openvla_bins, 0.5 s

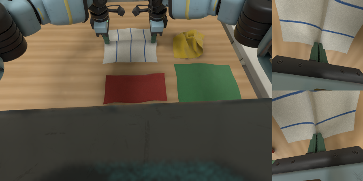R 84 -248 606, 1 40 92, -3 -91 40, 2. L -141 -243 604, 0 41 91, 2 91 -41, 2. Base. Head -3 66. Camera 1303, 0 -41 -91

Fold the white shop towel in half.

128 109 91 128 128 128 2 128 110 90 128 128 128 2 128 128 128 128 128
